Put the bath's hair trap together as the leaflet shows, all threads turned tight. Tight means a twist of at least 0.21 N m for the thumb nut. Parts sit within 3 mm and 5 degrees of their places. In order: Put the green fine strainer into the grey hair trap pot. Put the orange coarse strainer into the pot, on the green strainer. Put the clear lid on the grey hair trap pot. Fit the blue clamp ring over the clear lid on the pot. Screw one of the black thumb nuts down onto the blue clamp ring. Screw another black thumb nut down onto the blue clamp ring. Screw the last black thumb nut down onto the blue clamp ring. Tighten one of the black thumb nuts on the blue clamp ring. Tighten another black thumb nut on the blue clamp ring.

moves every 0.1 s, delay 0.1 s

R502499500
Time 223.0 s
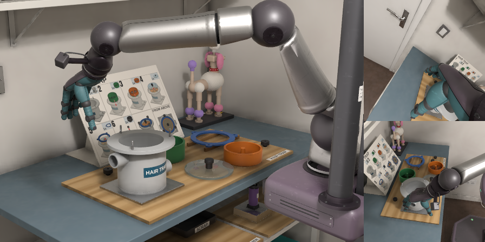C517 R437595568500600500433500574096t515488623i521606624m504606625r487607622l472604602e547534543

hold
Ri501500500r500489501l500498501
Ri502500500m501500500r500458494l502476507
Ri502500500m502500500r502437467l506446496
Rm502500500r503450448l507440468
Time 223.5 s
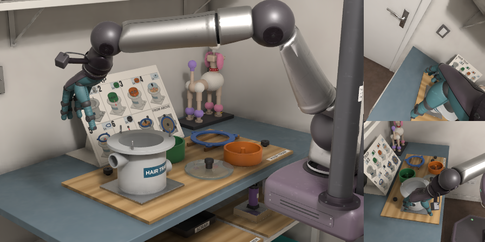C517 R437595568500600500433500574096t515488623i523605624m505606625r488561613l474576609e547534543

Rl505462455
Rl501489465
Rl500500486
Rr500501495l500501494
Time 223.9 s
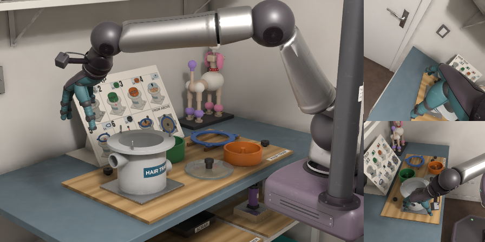C517 R437595568500600500433500574096t515488623i523606624m506606625r490539571l478538563e547534543

B502504500
B508515500
B515529499
B522542499
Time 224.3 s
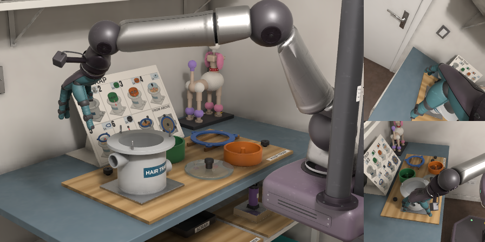C517 R432595567500600500433500574096t515488623i523606624m506606625r490540566l479539560e541534542

B526550499
B527552499
R501499501 B524548499
B519538499
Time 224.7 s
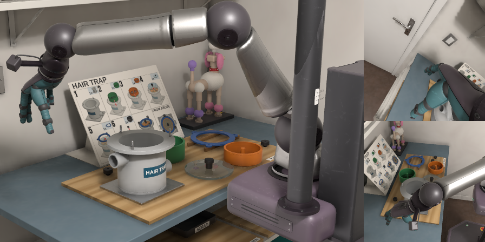C517 R408596561500600500433500574096t515488623i523606624m506606625r490540566l479539560e518534536

B513525500
B506511500
hold
hold
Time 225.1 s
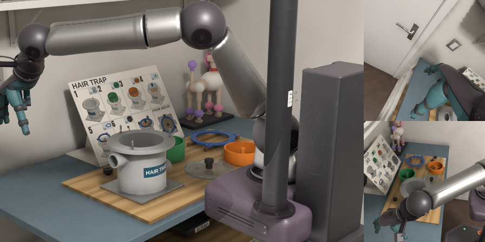C517 R402595560500600500433500574096t515488623i523606624m506606625r490540566l479539560e511534534

hold
hold
hold
hold
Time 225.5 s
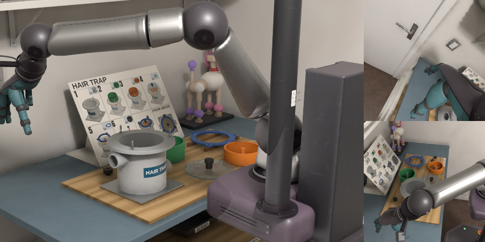C517 R402595560500600500433500574096t515488623i523606624m506606625r490540566l479539560e511534534

hold
hold
R501494500e499496499
R501486500e499488499
R501478500e499480499
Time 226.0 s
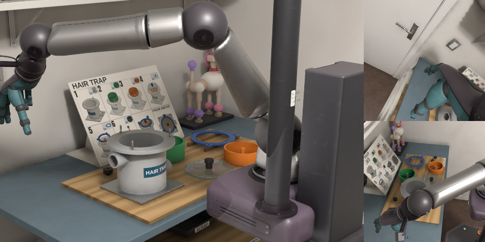C517 R402595560500600500433500574096t515488623i523606624m506606625r490540566l479539560e511533534

R502475500e499476500
R502479500e499480500
R502487500e499488500
hold
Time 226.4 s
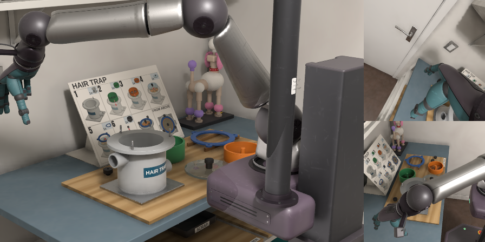C517 R402588560500600500433500574096t515488623i523606624m506606625r490540566l479539560e511526534

hold
hold
R502499502
R505501514500504500500
R513505542501511499500
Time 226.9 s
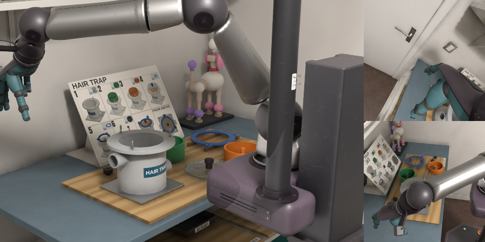C517 R402587560500600500434500575096t515488623i523606624m506606625r490540566l479539560e511526535

R527511582501521498500e494500509
R548516623502532497500e491500513
R575519654502543497500e489500518
R606518670502552497500e488500522
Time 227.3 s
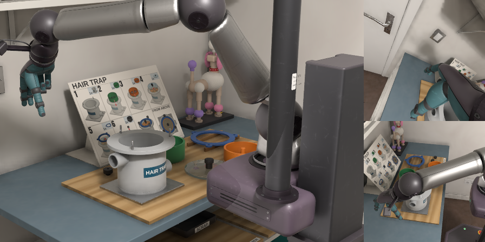C517 R414592593503600501458500591096t515488623i523606624m506606625r490540566l479539560e509525538

R636516669501558499500e489500526
R659512652501561500500e490500526
R670509624501560502500e491500526
R666506591502555503500e493501523
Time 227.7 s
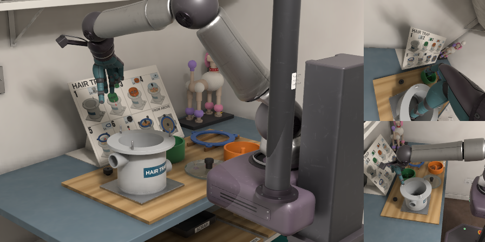C517 R458597643504600499521500598096t515488623i523606624m506606625r490540566l479539560e506525547

R646504560502547503500e494501519
R613503535502536502500e495501515
R573501518501523501500e496501510
R538501507501512500500
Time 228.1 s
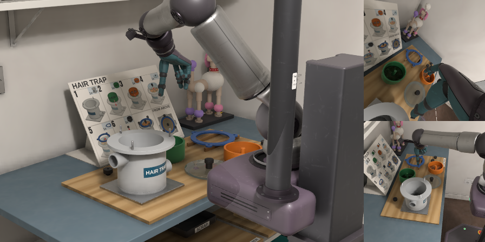C517 R498598659500600499561500579096t515488623i523606624m506606625r490540566l479539560e505525553

hold
hold
R502499500
R501499500500500500500
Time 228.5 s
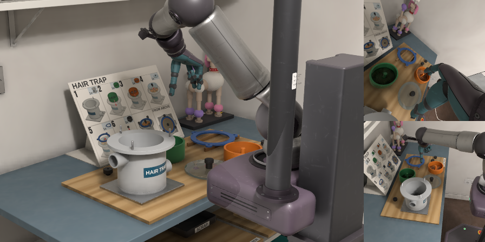C517 R502598660500600500565500576096t515488623i523606624m506606625r490540566l479539560e505525553

Rt500502501i500497501m500498500
R499504503t500512501i500485501m500488500
R497510507t500511501
R493521516t500513501i501489500m500488500
R488531524t500512500i501490500m500488500
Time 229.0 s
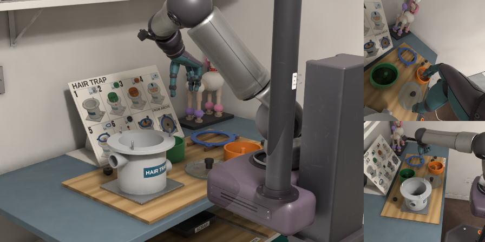C517 R500601662500600500565500576077t515500624i523590625m506594625r490540566l479539560e502526555

R484541531t500512500i500489500m500488500
R482548536t500511500i500489500m500488500
R481551538t500511500i500488500m500488500
R480552539t500510500i500495500m500489500
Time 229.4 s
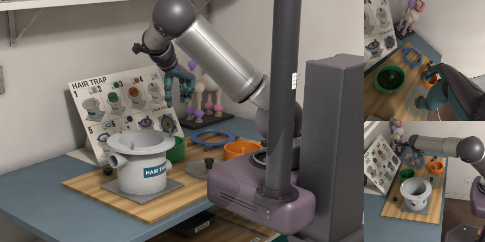C517 R494615672501600500565500576048t515515625i524576626m506578625r490540566l479539560e493535567

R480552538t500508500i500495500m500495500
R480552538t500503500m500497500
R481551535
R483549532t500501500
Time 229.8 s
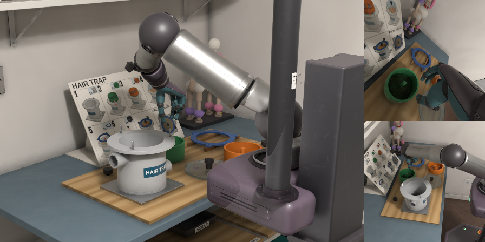C517 R488631685501600500565500576036t515521625i524572626m506572625r490540566l479539560e485548580

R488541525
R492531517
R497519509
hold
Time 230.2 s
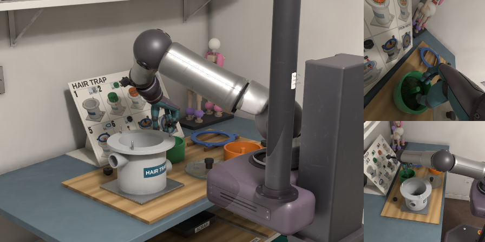C517 R484643691501600500565500576034t515522625i524571626m506572625r490540566l479539560e482557588

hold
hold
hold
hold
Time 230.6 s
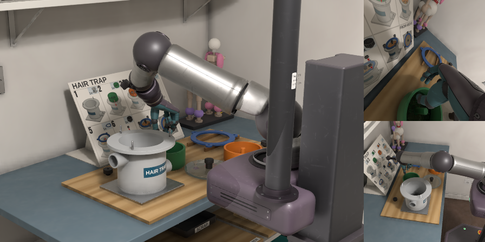C517 R484644692500600500565500576034t515522625i524571626m506572625r490540566l479539560e482557588

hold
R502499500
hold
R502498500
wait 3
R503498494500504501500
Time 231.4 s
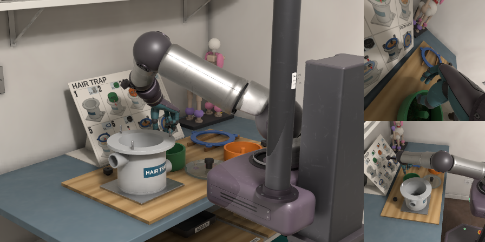C517 R484644692500600500565500576034t515522625i524571626m506572625r490540566l479539560e482557588

R504497488500509501500
R505495475500519501500
R506495464500527500500
R507498459500531500500
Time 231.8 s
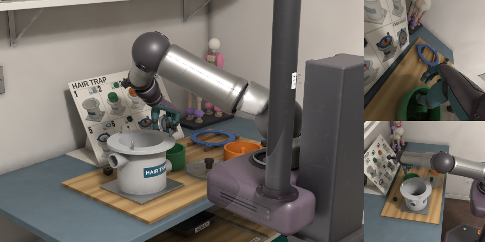C517 R485642686499600500576500565034t515522625i524571626m506572625r490540566l479539560e481557584

R507502460500530500500
R506505470500523500500
R504506481499515500500
R503505491499508500500
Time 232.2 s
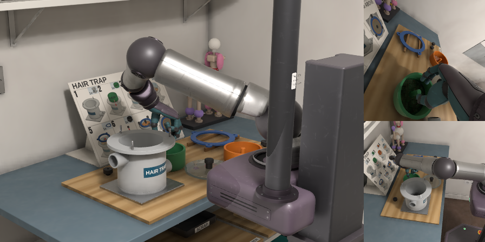C517 R486644675499600501591500542034t515522625i524571626m506572625r490540566l479539560e479560579

hold
hold
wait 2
R501503500
R501508500
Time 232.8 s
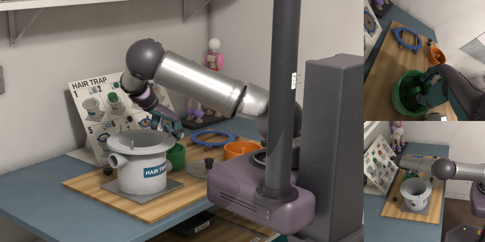C517 R487644674499600500592501539034t515522625i524571626m506572625r490540566l479539560e478561580

R501515500e495513501
R501521500e494517502
R501523500e494518503
R501521500500500499500e496514504
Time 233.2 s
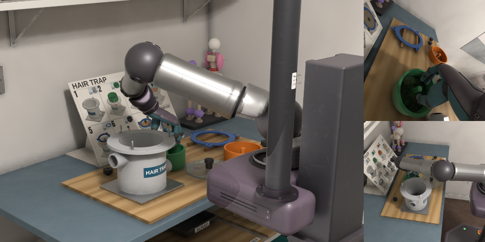C517 R486649674500600500592500539034t515522625i524571626m506572625r490540566l479539560e477565580

R501515500
R501510500
hold
hold
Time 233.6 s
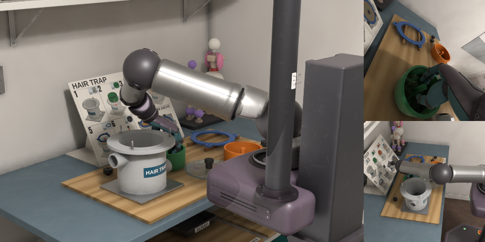C517 R486654674500600500592500539034t515522625i524571626m506572625r490540566l479539560e476567581

hold
hold
Rt500513500i500487500m500488500
hold
Rt500504499i500496499m500497499
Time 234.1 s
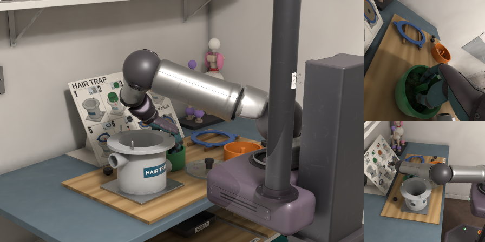C517 R486655674500600500592500539022t515528625i524565626m506565626r490540566l479539560e476567581

Rt500507498i499496499m500497499r500500499l500501499
Rt501511497i499494498m500495498r500500497l501500497
Rt501513497i499492498m500492498l501501497
Rt501510497r500500497
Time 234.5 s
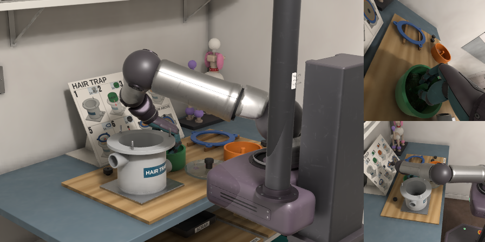C517 R486655674500600500592500539009t515536624i524559625m506560625r490540564l479539558e476567581

Rt501507498i499495499m500497499r500500497l501500497
R501497499t500506498i499496499m500498499r500500497l500500498
R501493499r500500497l500500498
R501484500500498500500r500500497l500500498
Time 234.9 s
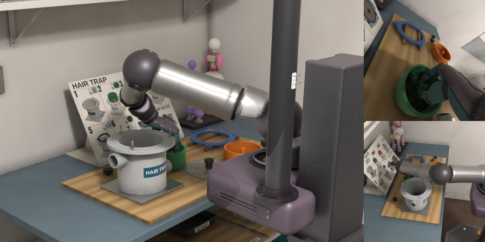C517 R486655674500600500592500539009t515536624i524559625m506560625r490540561l479540555e476567581

R502471500500496500500t501506498l500501498
R502456500500491500500
R502444500500486500500m500497499r500501498l500501498
R502435500500482501500t501508498i499495498
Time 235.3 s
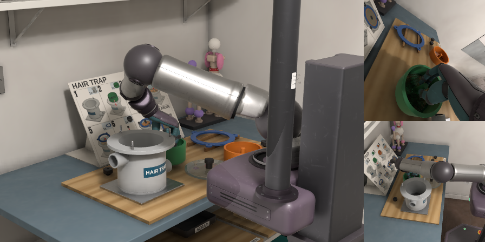C517 R486645674501600500590500544009t515536624i524559625m506560625r490540558l479541553e479559578

R502431500500480500500t501509497m500496498l500501499
R502430499500479500500i499494498r499501499l500501499
R501431498500478500500t501510497
R498438490500478500500r499501499e527459474
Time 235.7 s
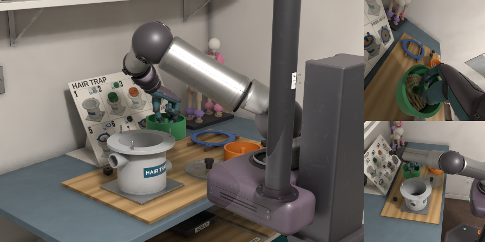C517 R486624674500600500578500562008t515536624i524559625m506559624r490541557l478542551e486544571

R494450480500478500500r500502499
R487466465500478500500
R482481452500478500500
R478491442500478500500
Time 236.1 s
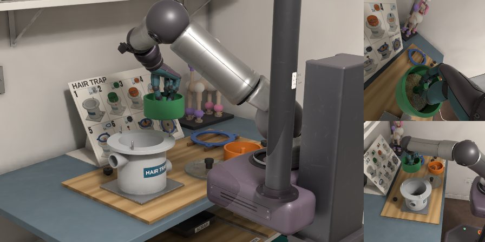C517 R484609667500600500561500579008t515536624i524559625m506560624r490543556l478542551e495533559

R476497436500478500500
R475499435500478500500
R475500435500478500500
R477504440500479500500
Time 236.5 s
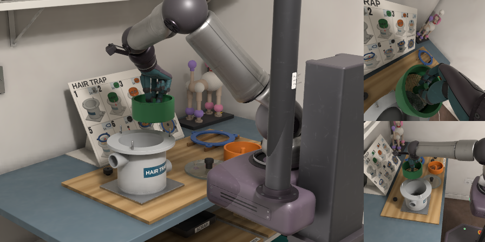C517 R476607647500600500540500592008t515536624i524559625m506560624r490543556l478542551e505526544

R481509448500480500500
R486514461500484500500
R491516476500489500500
R496514488499494500500
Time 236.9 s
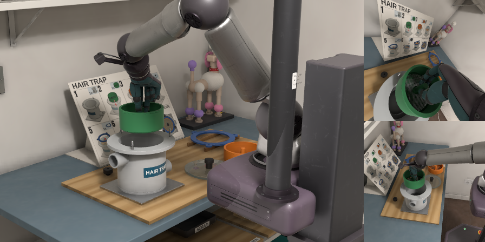C517 R469610631500600501520499598008t515536624i524559625m506560624r490543556l478542551e512524536

hold
hold
hold
R502499500500500501500t502509497
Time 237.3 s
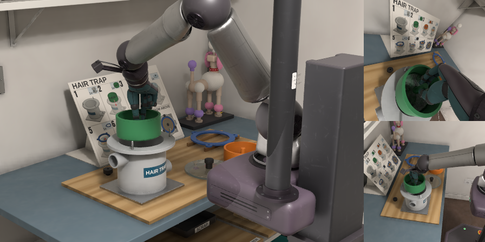C517 R468613630501600500516500599008t515536624i524559625m506560624r490543556l478542551e512524536

hold
hold
R503499500
R504499499501500500500
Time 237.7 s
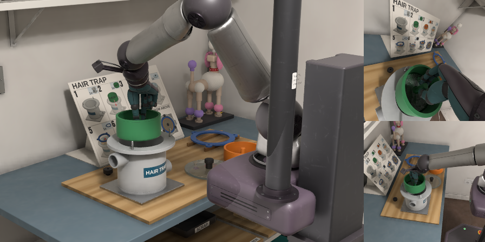C517 R468613629500600500516500599008t515536624i524559625m506560624r490543556l478542551e513524536

R506499499502500501500
R506499499
R505499499
hold
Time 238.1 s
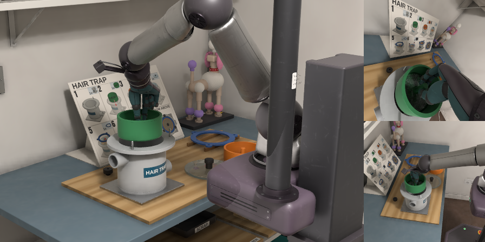C517 R470613629499600502516498599008t515536624i524559625m506560624r490543556l478542551e513524534

hold
R502499500
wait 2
R502500500
R502501500
R502503500
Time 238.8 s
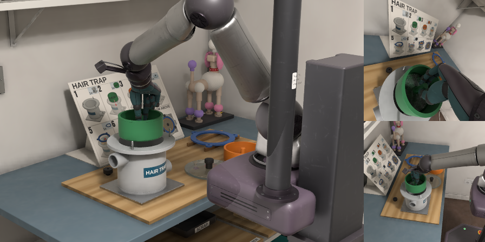C517 R470613629499600502516498599008t515536624i524559625m506560624r490543556l478542551e514524534

R502505500
R501507500
R501509500
R501510500
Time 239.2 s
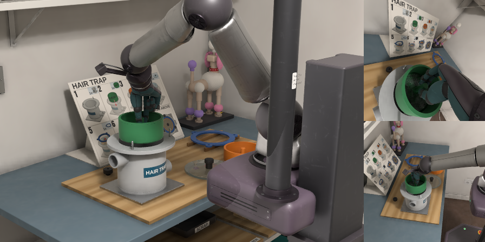C517 R470616629499600502516498599008t515536624i524559625m506560624r490543556l478542551e512525534

R502510500
R502508500
R501506500
hold
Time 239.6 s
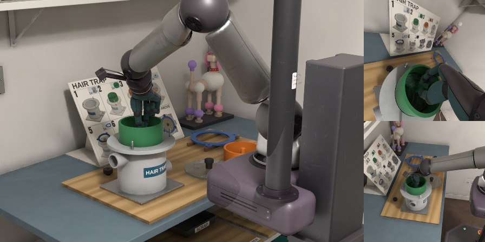C517 R470619629499600502516498599008t515536624i524559625m506560624r490543556l478542551e511526534

hold
R502500500
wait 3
R502503500
R502508500
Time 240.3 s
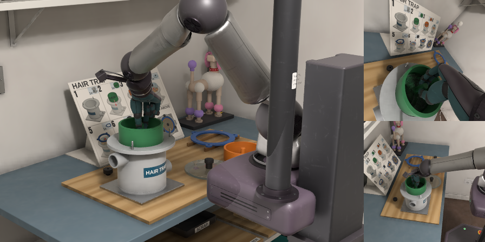C517 R470619629499600502516498599008t515536624i524559625m506560624r490543556l478542551e510526534

R502517500499500499500
R501525500
R501534500
R501539501499500500500
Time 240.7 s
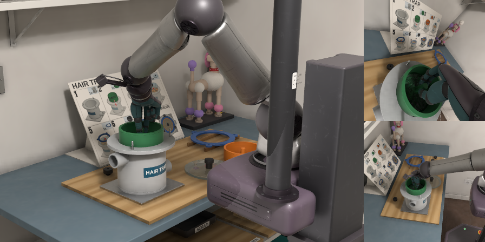C517 R470625629500600501516499599008t515536624i524559625m506560624r490543556l478542551e506529535

R501542500
R501542500
R502538500
R502531500
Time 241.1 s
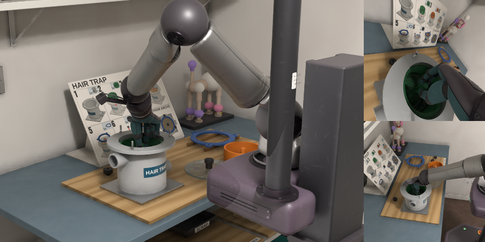C517 R470639629500600500516500599008t516536624i524559625m506560624r490543556l478542551e498535537

R502521500
R502512500
hold
hold
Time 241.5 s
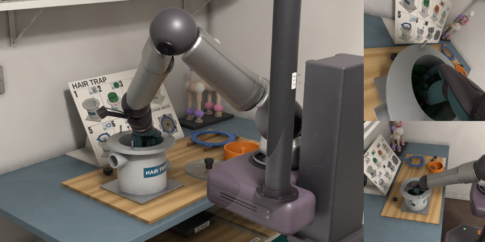C517 R470646629500600500516500599008t516536624i524559625m506560624r490543556l478542551e495538538

hold
hold
Rt501505499i499497499m500498500
Rt500501500i500499500m500499500
Rt500498500i500502500m500502500
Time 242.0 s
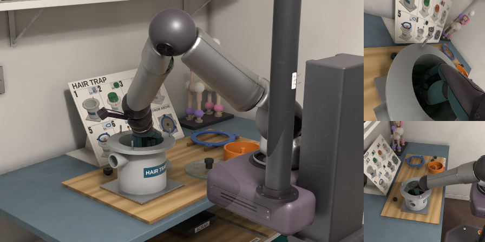C517 R470646629500600500516500599009t515535624i524559625m506560625r490543556l478542551e495538538

Rt500496500i500504500m500504500
Rt500493500i500508500m500507500r500499502l500499501
Rt500493500m500506500r500496503l501497503
Ri500504500m500503500r500499505l500499504
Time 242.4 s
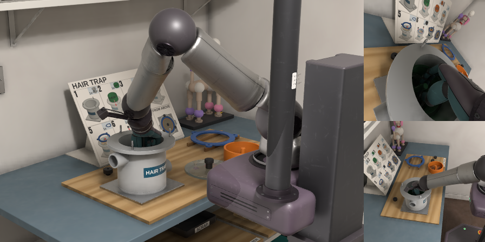C517 R470646629500600500516500599023t515529624i524567625m506566625r490541557l478540552e495538538

Rr500499504l500499503
Rr500501505l501500506
hold
Rr500500503
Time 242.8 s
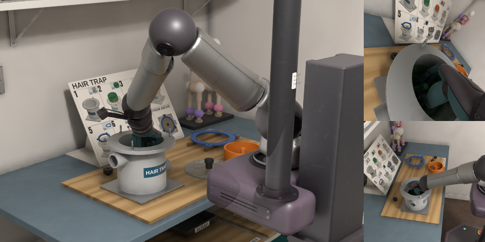C517 R470646629500600500516500599026t515527624i524568625m506567625r490541563l479539558e495538538

Rr500500502l500500501
hold
Rr500499501
R501499500r500499501
R501493500
R501485500
